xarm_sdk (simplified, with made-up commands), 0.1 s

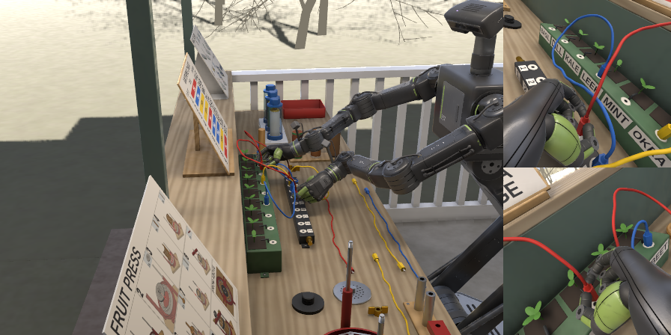R 703 -198 107, 72 44 -53, 52 -86 -1, 2, tips 18 34 106, 20 57 108, 7 45 62, -10 43 55, -22 42 50. L 599 -38 65, 78 -29 -56, -35 -94 0, 2, tips 19 -35 105, 18 -59 108, 7 -45 62, -10 -43 55, -22 -42 50. Base. Camera 814 1607 886, -4 -92 -40, -100 5 -2
right.set_servo_cartesian([703.2, -197.7, 106.7, -179.2, -57.9, 30.4])
right.set_gripper_position(17)
right.move_thumb(17.6, 34.5, 105.6)
right.move_index(19.7, 57.4, 108.2)
right.move_middle(6.7, 45.3, 62.4)
right.move_ring(-10.4, 42.9, 55.3)
right.move_little(-22.1, 42.1, 50.3)
left.set_servo_cartesian([599.3, -37.8, 65.1, 179.9, -56.2, -20.6])
left.set_gripper_position(15)
left.move_thumb(18.6, -35.4, 105.4)
left.move_index(18.2, -58.8, 107.7)
left.move_middle(6.5, -45.5, 61.8)
left.move_ring(-10.1, -43.5, 55.1)
left.move_little(-22.1, -42.3, 50.2)
base.move(0.0, 0.0, 0.0)

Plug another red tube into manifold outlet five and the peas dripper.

right.set_servo_cartesian([703.6, -195.0, 102.2, -179.2, -57.9, 30.4])
right.set_gripper_position(0)
right.move_thumb(19.4, 43.2, 101.3)
right.move_index(20.7, 47.2, 102.0)
right.move_middle(6.7, 45.3, 62.5)
right.move_ring(-9.9, 43.5, 55.0)
right.move_little(-22.2, 42.1, 50.9)
left.set_servo_cartesian([600.4, -38.4, 63.8, 183.1, -55.8, -23.3])
left.set_gripper_position(0)
left.move_thumb(19.6, -43.4, 101.1)
left.move_index(20.5, -50.0, 102.8)
left.move_middle(6.5, -45.5, 61.7)
left.move_ring(-10.2, -43.6, 54.7)
left.move_little(-21.7, -42.3, 50.3)
base.move(0.0, 0.1, 0.0)
